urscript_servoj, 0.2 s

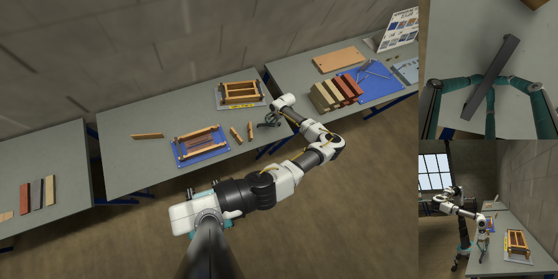R joints 43 78 -68 89 81 -66 23, 439 -614 29, 0 1 -100, 98 -21 0, 18, tips 0 -17 201, 10 11 203, -10 11 202. Torso joints 518. Base. Camera 27 -29 1155, 35 -10 -93, -28 -96 -1
servoj([0.7543, 1.3623, -1.1874, 1.5461, 1.4169, -1.1497, 0.3975])
rq_move(228)
set_thumb([0.000, -0.017, 0.201])
set_index([0.010, 0.011, 0.203])
set_middle([-0.010, 0.011, 0.202])
set_torso([0.518])
set_base([0.000, 0.000, 0.0000])

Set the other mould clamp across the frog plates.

servoj([0.7776, 1.3966, -1.1668, 1.5941, 1.4283, -1.1948, 0.4103])
rq_move(251)
set_thumb([0.000, 0.000, 0.196])
set_index([0.008, 0.000, 0.201])
set_middle([-0.009, 0.002, 0.201])
set_base([0.000, 0.000, 0.0001])
